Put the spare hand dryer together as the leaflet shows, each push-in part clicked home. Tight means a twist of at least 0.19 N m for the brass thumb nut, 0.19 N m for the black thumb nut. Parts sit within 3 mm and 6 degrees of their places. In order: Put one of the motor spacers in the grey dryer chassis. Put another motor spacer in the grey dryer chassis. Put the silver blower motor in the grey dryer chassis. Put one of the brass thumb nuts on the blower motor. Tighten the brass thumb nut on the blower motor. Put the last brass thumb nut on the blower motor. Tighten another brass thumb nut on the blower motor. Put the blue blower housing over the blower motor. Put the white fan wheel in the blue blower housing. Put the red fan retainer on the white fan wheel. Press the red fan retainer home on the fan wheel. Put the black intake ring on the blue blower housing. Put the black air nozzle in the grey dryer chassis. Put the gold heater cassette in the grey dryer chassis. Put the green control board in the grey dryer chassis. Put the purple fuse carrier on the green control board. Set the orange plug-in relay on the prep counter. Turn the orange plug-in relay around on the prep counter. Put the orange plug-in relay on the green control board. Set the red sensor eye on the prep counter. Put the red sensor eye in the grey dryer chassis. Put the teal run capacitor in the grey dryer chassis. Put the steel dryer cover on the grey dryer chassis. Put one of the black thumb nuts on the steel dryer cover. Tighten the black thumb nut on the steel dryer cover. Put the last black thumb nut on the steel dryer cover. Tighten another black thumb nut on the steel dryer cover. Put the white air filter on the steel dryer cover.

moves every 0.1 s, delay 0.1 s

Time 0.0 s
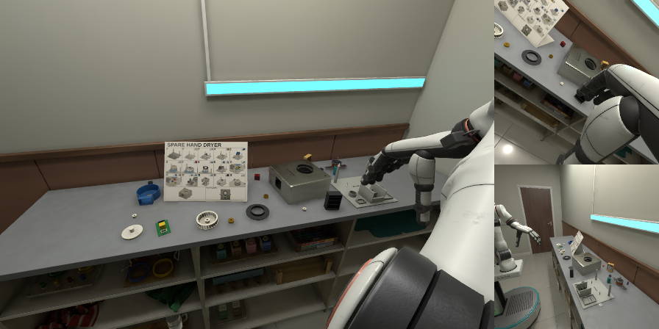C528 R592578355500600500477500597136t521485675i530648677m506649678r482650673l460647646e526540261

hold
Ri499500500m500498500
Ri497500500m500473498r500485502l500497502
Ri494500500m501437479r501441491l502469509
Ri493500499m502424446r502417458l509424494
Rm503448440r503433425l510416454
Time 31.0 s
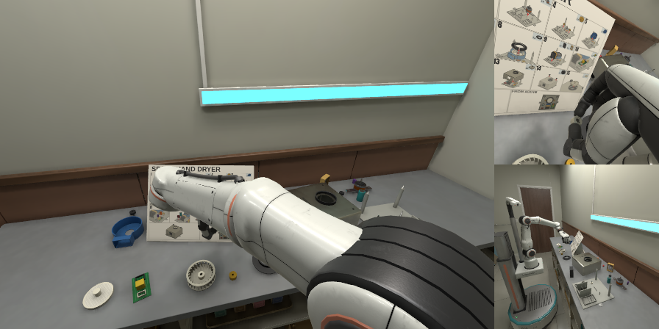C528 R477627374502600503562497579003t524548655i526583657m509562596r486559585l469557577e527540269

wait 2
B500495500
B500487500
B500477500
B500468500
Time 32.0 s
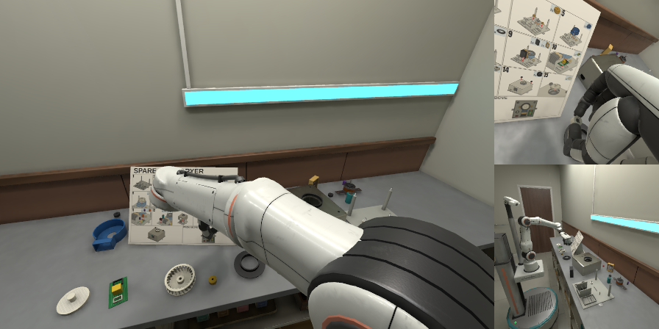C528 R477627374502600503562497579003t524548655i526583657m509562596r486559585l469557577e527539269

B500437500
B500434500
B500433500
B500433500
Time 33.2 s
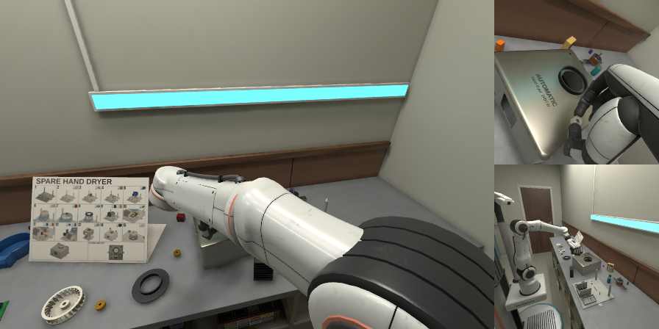C528 R477627374502600503561497579003t524548655i526583657m509562596r486559585l469557577e526540269

B500483500
hold
hold
hold
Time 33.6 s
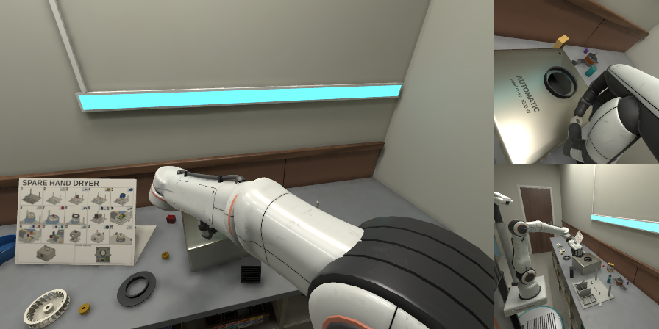C528 R477627374502600503561497579003t524548655i526583657m509562596r486559585l469557577e526540269

hold
hold
R504488500
R508479502
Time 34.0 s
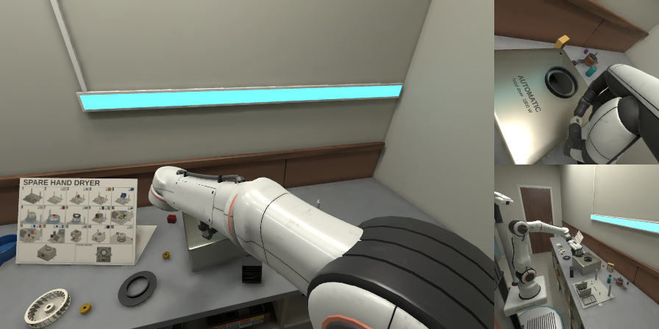C528 R477627374502600503562497579003t524548655i526583657m509562596r486559585l469557577e527540269

R523481506500502500500
R538492511500504500500
R546502513500504500500
R548510513500504500500
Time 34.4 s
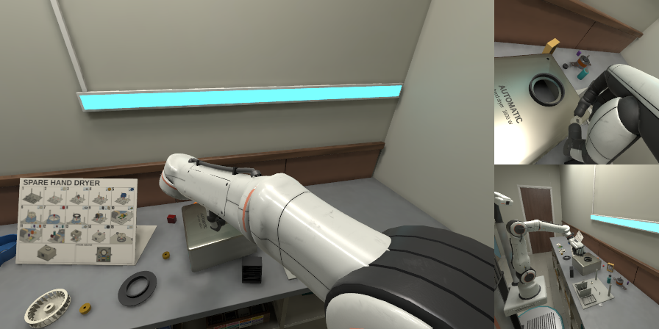C528 R486621377502600503564497577003t524548655i526583657m509562596r486559585l469557577e530539266

R549514514500504500500i500496498
R550514514501504499500t501503499i501496498m500500499
R549513513501504499500t501504498m500501498r500501498l501501499
R548514513501504499500i501495498m500501497r500501497l500501498
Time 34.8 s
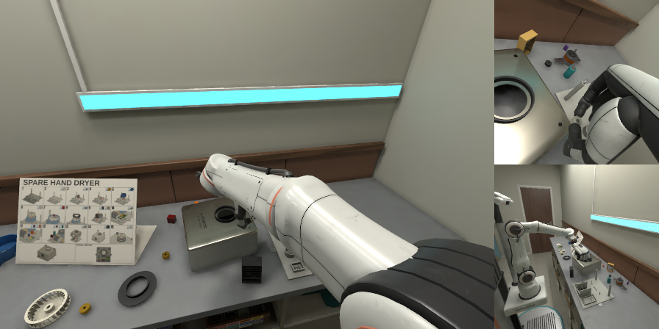C528 R507626383501600502568498573003t525548655i525583657m509562595r486559585l469557577e531539263

R549514514501504499500m500501496r500501497l500501497
R548514513501504499500m500501496r500501497l500501498
R548514513501504498500l500501498
R549514514501505498500
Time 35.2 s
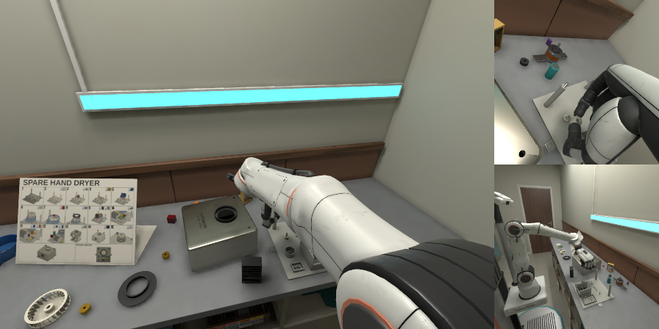C528 R531633390501600501572498569004t525548654i526582657m509564590r486560581l469559573e530539266

R549514514501505499500
R548513514501504499500
R548513514502504499500
R547514513502504499500
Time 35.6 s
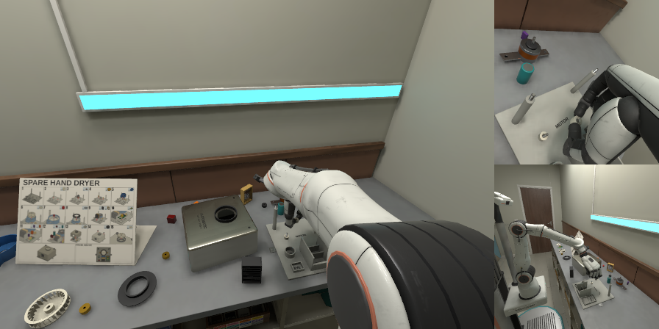C528 R552639396501600501576498564004t525548654i526582657m509564590r486561580l469559573e531540274

R544518512501504498500t500504499m500500499r499501499
R536521510501503498500
R521522506
R507519502501501499500
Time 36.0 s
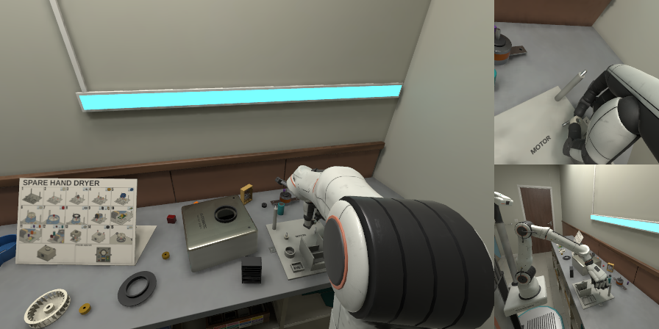C528 R569648401502600502579498561004t525548655i526582657m509564589r485561580l468559572e533541283

R501511500
Ri501496498
Rt499502499i500498499m500499502r500499501l501500501
Rm500499504r500499503l501499503
